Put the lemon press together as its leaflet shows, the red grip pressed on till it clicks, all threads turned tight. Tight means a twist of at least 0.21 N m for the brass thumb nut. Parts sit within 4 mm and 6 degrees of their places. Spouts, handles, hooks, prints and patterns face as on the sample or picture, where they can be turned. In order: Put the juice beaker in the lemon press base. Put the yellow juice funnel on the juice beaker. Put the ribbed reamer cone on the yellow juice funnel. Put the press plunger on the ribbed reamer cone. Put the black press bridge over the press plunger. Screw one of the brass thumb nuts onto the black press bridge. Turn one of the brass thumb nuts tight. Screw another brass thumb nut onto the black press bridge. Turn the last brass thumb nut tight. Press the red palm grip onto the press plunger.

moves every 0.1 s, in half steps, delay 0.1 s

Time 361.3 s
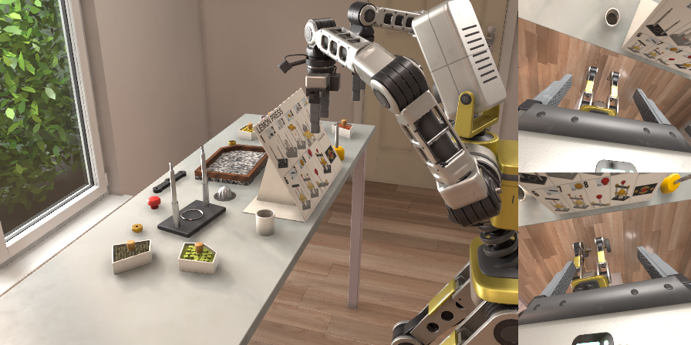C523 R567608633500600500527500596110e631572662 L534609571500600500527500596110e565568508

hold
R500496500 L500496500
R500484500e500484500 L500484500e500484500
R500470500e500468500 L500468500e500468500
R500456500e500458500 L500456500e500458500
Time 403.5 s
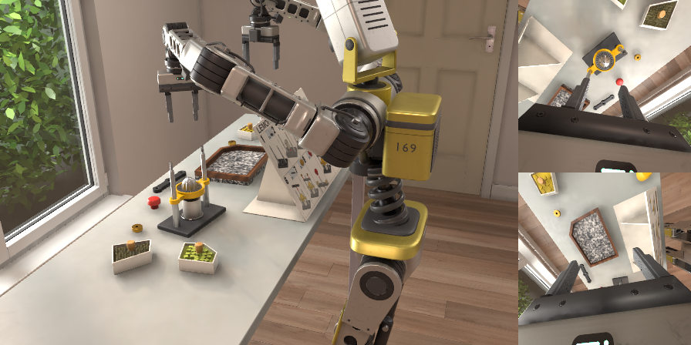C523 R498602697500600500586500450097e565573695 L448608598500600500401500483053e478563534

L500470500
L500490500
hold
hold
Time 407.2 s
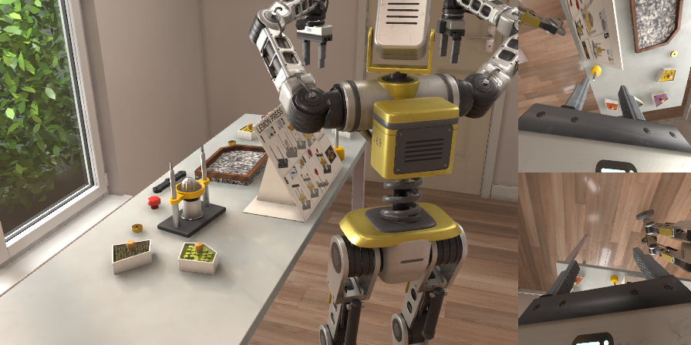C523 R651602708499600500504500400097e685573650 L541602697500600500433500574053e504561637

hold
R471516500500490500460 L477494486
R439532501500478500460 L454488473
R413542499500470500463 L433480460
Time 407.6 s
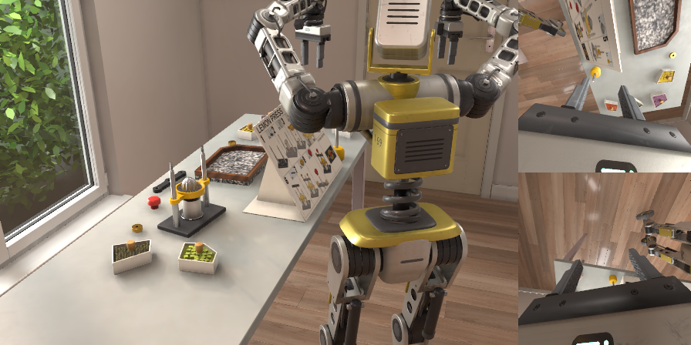C523 R645605708499600500511500401056e684574652 L536601695500600500433500574053e499561634

R403548501500468500500 L424478452
R400552500500466500500 L420476449
R398552501500464500500 L424478452
R398552501500464500500e446502535 L437484462
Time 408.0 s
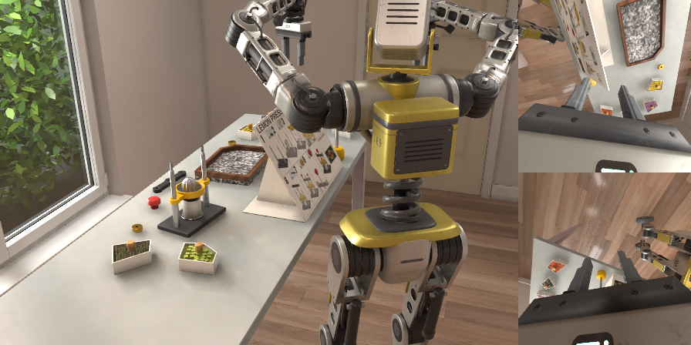C523 R624616708500600500536500407046e675576659 L520596684500600501433499574053e485560624

R398554501500464500500 L457488473
R398552501501464502500 L477494486
R398552501501464502500
R400552500501466502500
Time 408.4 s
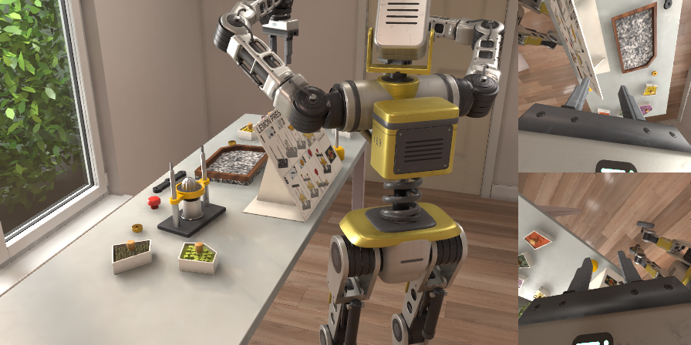C523 R602627708500600500559500420046e661578667 L514594681500600501433500574053e481561620

R400552500500466500500
R398552501500464500500
R398552501501464502500
R398552501501466502500
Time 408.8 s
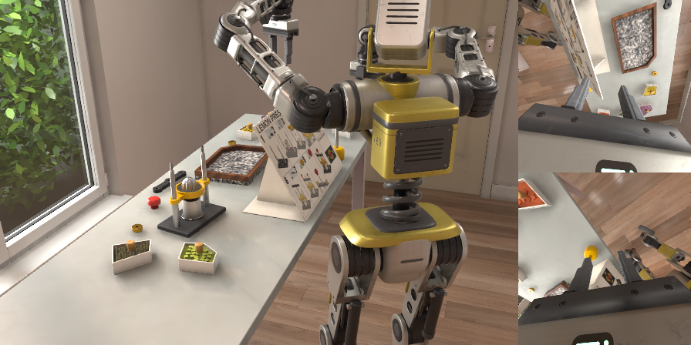C523 R580638708500600499578500438046e643584673 L514594681500600500433500574053e481561620

R403550501503466501500
R419542500502472499500
R441530500500478500500
R469516501
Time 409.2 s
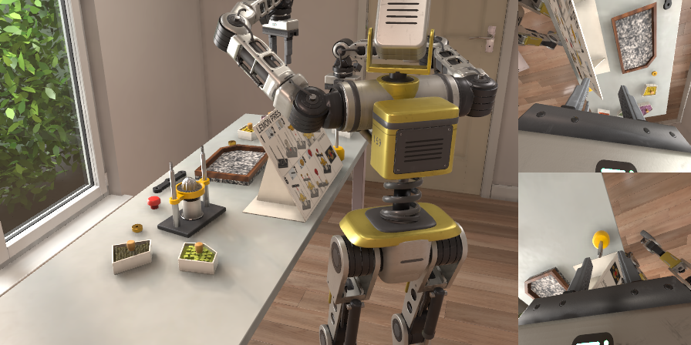C523 R563647708500600500590499456046e626590673 L514594681500600500433500574053e481561620

hold
R500500500
hold
R500504500
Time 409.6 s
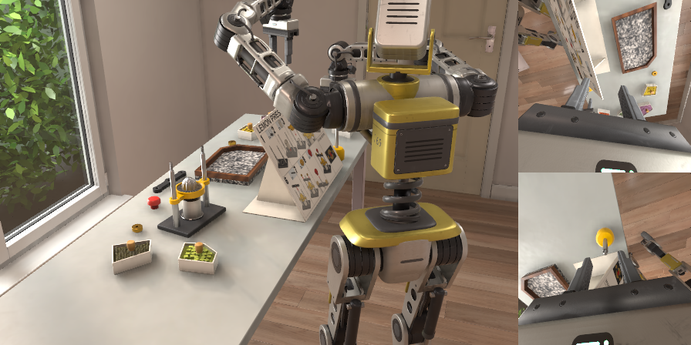C523 R562648708500600500590500457046e625590673 L514594681500600500433500574053e481561620

R502522499e503502501
R502544499
R502558499
R502564499 L500500500
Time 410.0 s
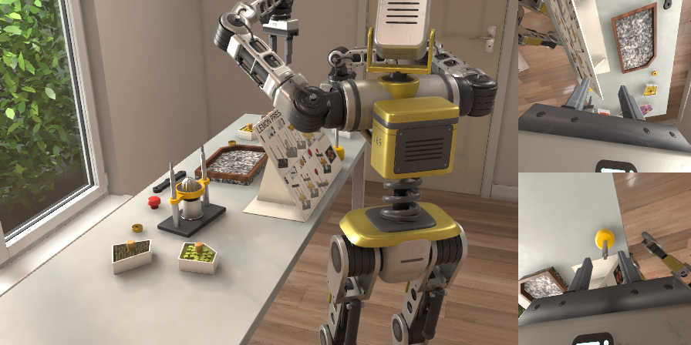C523 R562656708500600500590500457046e625593674 L514594681500600500433500574053e481561620

R502552499
R501536502
R500518500
hold
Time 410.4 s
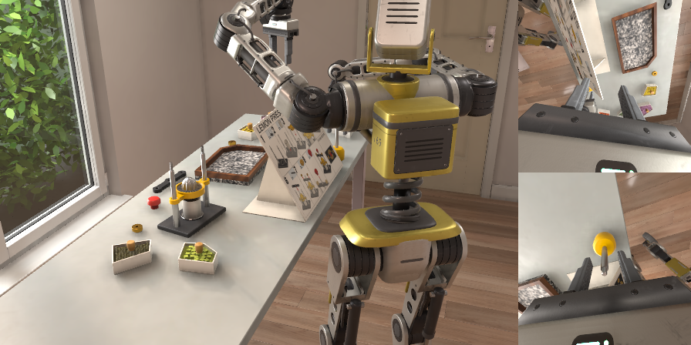C523 R562664708500600500590500457046e625597674 L514594681500600500433500574053e481561620

R500500500
R501500502500500500460
R500500500500500500460
R500500500500500500460
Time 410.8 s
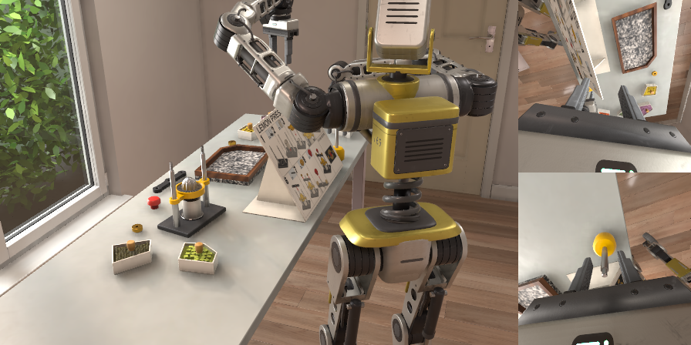C523 R562664708500600500590500457011e625597674 L514594681500600500433500574053e481561620

R500500500500500500486
hold
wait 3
R503468498 L475520495500498500507
R511434495 L450544489500494500500
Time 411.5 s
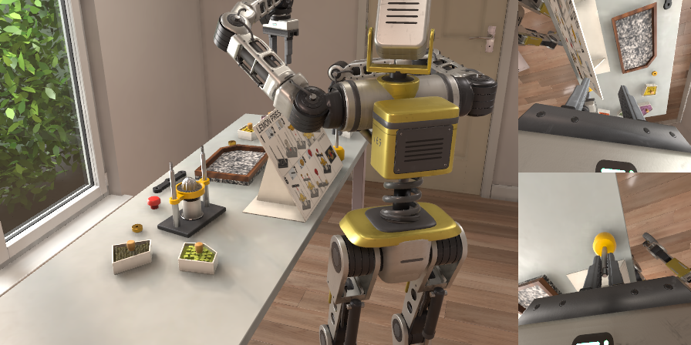C523 R562664708500600500590500457012e625596674 L514594681500600501433500574053e479561619

R525408491 L428562485500492500500e454530466
R538400485 L421568484500490500500
R546396482 L416572485500490500500
R547396481 L415574483500490500500
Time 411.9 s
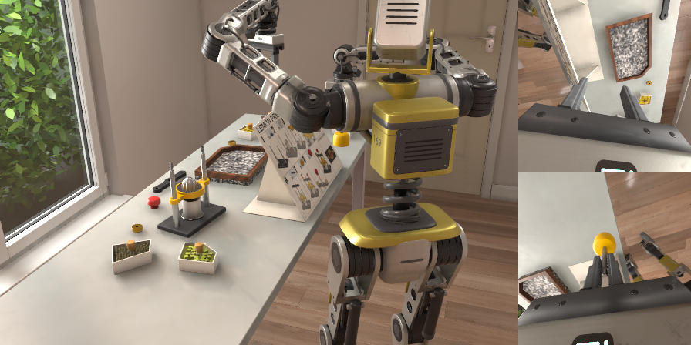C523 R568645706500600500590500457012e635585673 L498608678500600501428500570060e469569612

R548398478 L415574483500490500500
R551400479e549446480 L415572483500490500500
R551400479 L415572483500490500500
R551400479 L415572483500490500500
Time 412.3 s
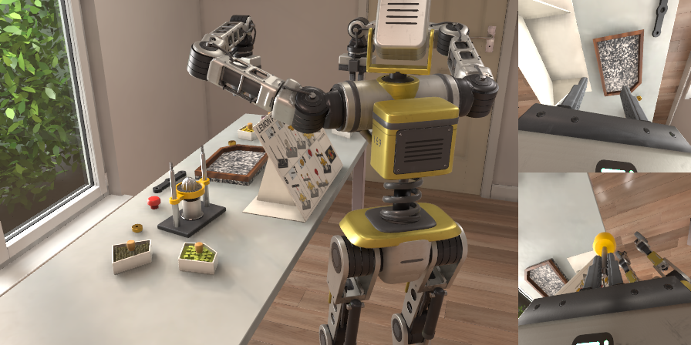C523 R579623702500600500590500457012e645574669 L480624674500600500423500564060e461579604

R549400480 L415572483498490501500e480532470
R547404481 L416572485501490502500e484528475
R540420484 L416572485501490502500
R530442488e517472479 L415574483500490500500
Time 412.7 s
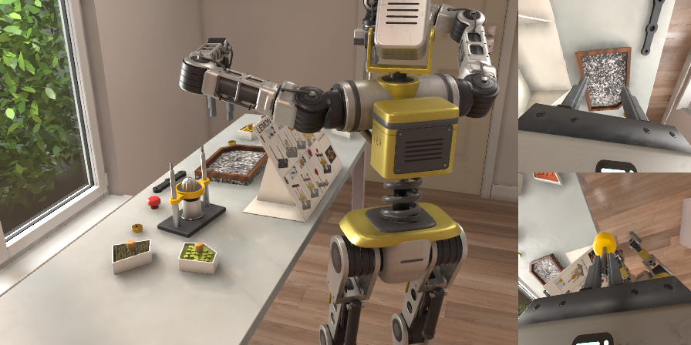C523 R589602697500600500590500457012e652566665 L462639671500600501419500558060e458586598

R516468495e509480485 L415574483500490500500
R506488498500500500500 L415572483501492502500
L416572485501492502500
L416572485500490500500
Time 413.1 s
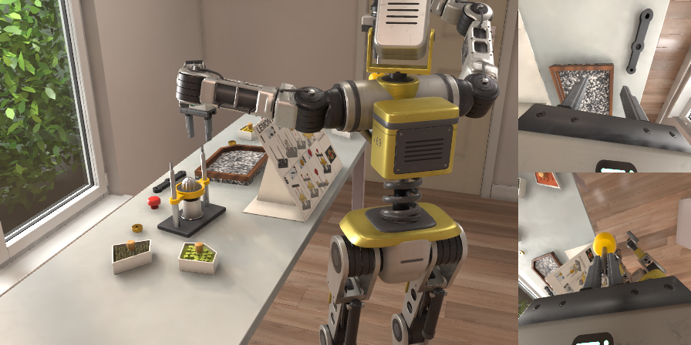C523 R592597696500600500590500457012e653564663 L444655667500600500415500553060e456592597

L416572485500490500500
L419570486501490502500
L433558489501492502500
L451542491500494500500
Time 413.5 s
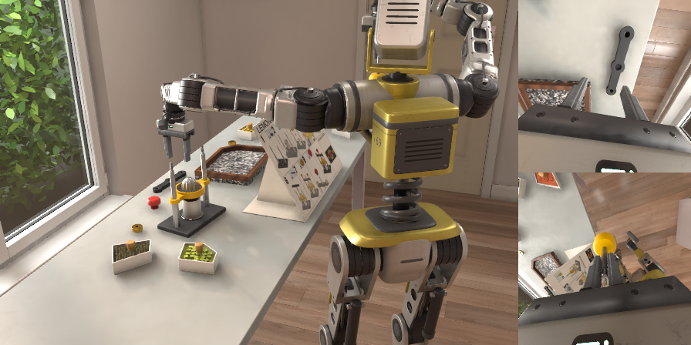C523 R592597696500600500590500457012e653564663 L426670664500600500411500546060e457598602

R500500500 L473520496
L492506498
hold
hold
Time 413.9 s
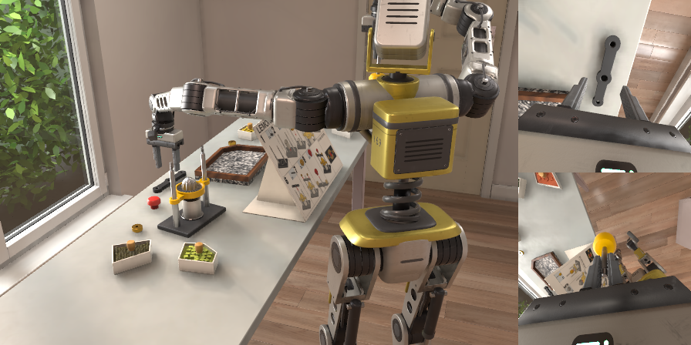C523 R592597696500600500590500457012e653564663 L422674663500600500411500545060e458600604

L501528502
L501556502
L501560502
L501546502501502502500
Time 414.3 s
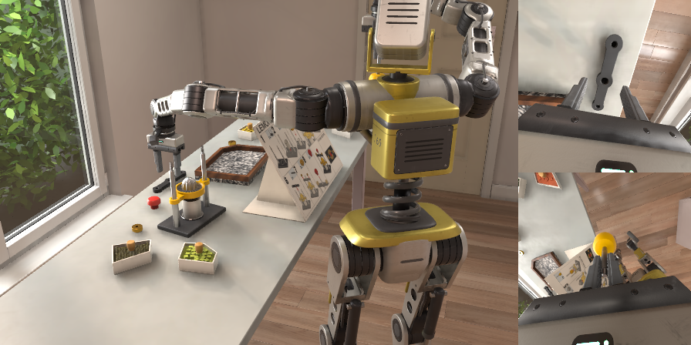C523 R592597696500600500590500457012e653564663 L422683664500600500411500545060e459604606

L500524500
L499508498500500500500
L500500500
L501500502500500500462
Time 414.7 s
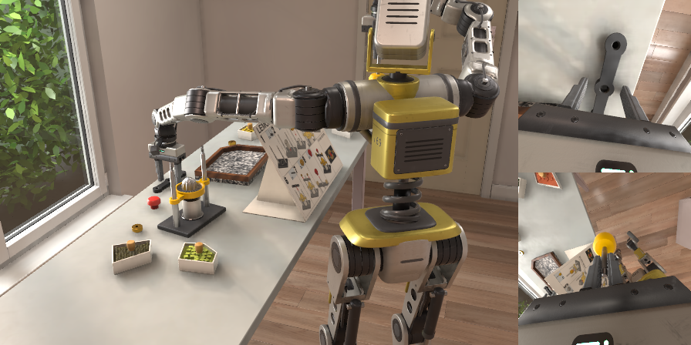C523 R592597696500600500590500457012e653564663 L422686664500600500411500545060e459606607

hold
hold
hold
hold
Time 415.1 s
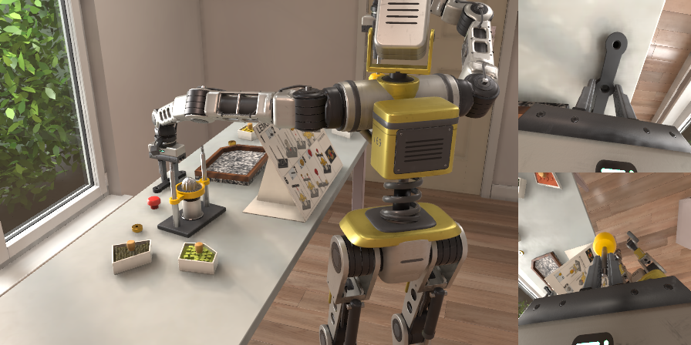C523 R592597696500600500590500457012e653564663 L422686664500600500411500545033e459606607

hold
R500478500e493482490 L504474500
R500454500e485466481 L511448502e493466485
R501434497e477454472 L524428508
R502430499e474456471 L542422513
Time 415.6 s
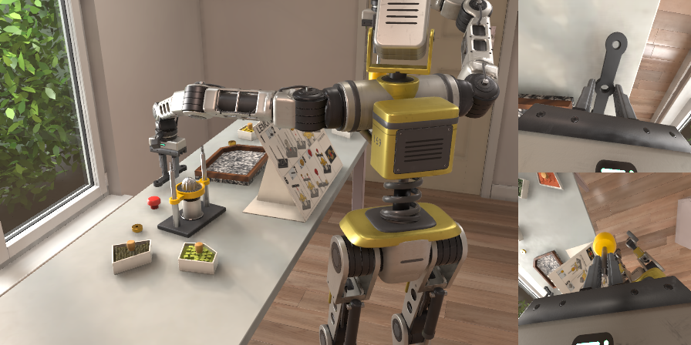C523 R592589696500600500590500457012e650558660 L424677665499600500411499545033e458600604

R500440500e475464476 L551420517
R500458500e480472480 L555422519
R500478500e490484488 L558426520
Re497494495 L561428520
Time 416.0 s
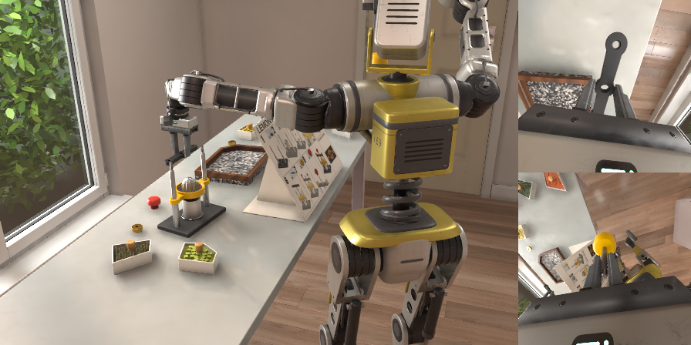C523 R592579696500600500590500457012e646552656 L438659669499600500411499545033e457592600

L559428521
L556430521
L546444516
L534460512
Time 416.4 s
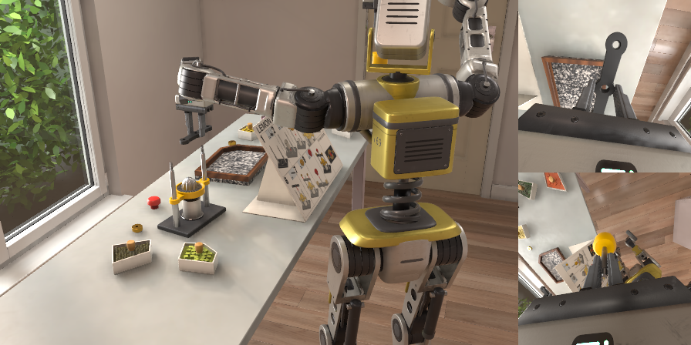C523 R592579696500600500590500457012e646552655 L448646672499600500411499545033e458587601

L516478506
hold
L500500500
hold
hold
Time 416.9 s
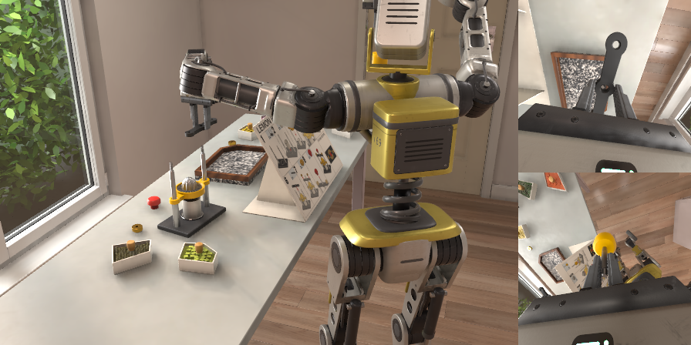C523 R592579696500600500590500457012e646552655 L450644673500600500411500545033e459586602

B500500504
B501500512
B502500521
B502500529
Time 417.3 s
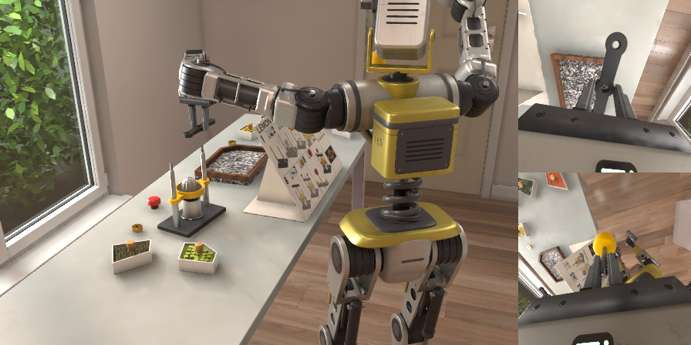C523 R587579697500600500592500461012e643552658 L446644668500600500409500542033e458586598

L499500498 B503500536
R499498498 L498500497 B503500544
B504500551
B505500558
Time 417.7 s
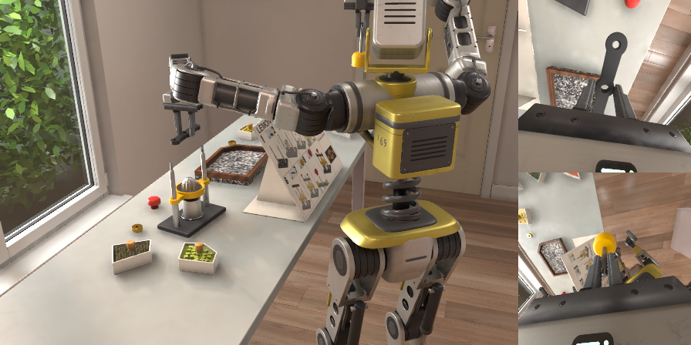C523 R573579697500600500596500471012e632552666 L436644652500600500405500531033e456586583

B505501564
B505501569
R499498498 L501500497 B506500574
R499498498 B506500578
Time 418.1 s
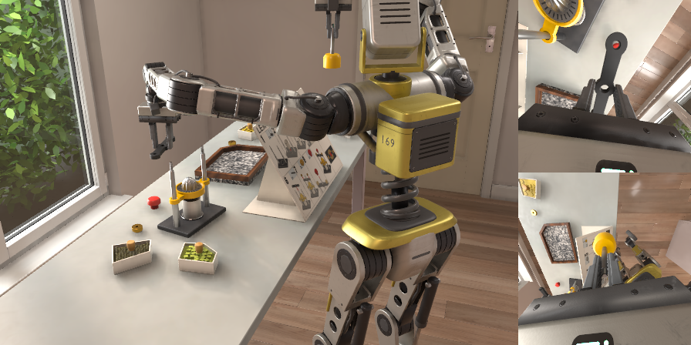C523 R548579695500600500600500491012e612552676 L423644622500600500401500511033e457587559

L500498500 B506500581
B506501582
L499498498500498500500 B507501584
B507501584
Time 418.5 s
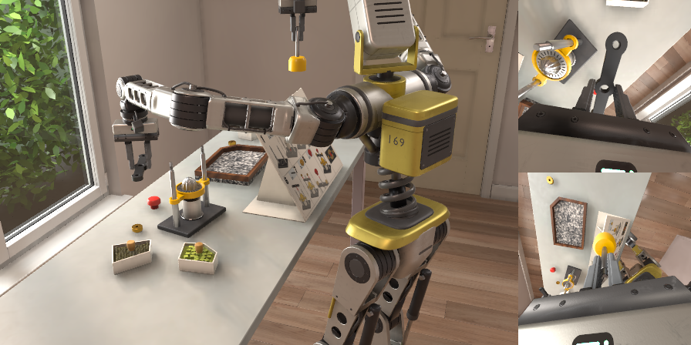C523 R520579685500600500599500516012e587552682 L416644584500600500401500486033e464587530

B507500584
B506500582
B506500580
B506501577
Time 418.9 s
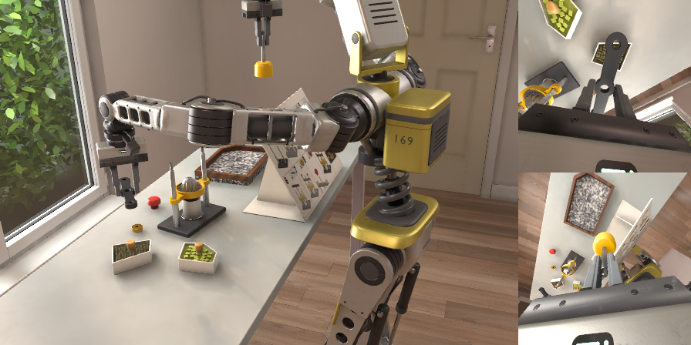C523 R495579668500600500592500539012e560552682 L419644545500600500408500462033e479587505

B506501574
B505500569
L501500502 B505500564
B505500557
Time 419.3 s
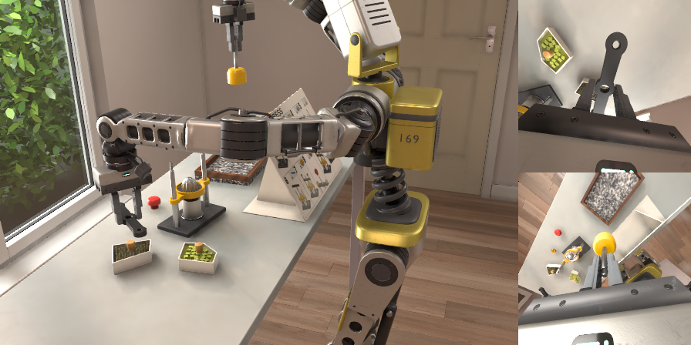C523 R477579650500600500582500558012e539552677 L428644514500600500418500443033e495587487

B504500551
B503500544
B503500536
L501498502 B502500528
